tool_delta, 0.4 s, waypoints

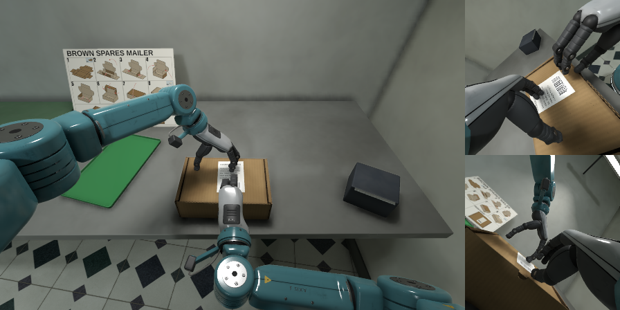R -7 469 339, 3 64 77, 2 -77 64, 21, tips 15 29 124, 21 65 125, 4 65 125. L -50 476 434, -15 99 -6, -98 -16 -14, 84, tips 15 3 124, 21 -96 125, 4 -96 125. Base. Head 0 45. Camera 1380, 0 70 71, 100 0 0

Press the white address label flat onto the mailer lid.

R500501503500500500499t500500500i499500500m500500500 L499500501500500500508i500500500m500486500 B500500500 E501500
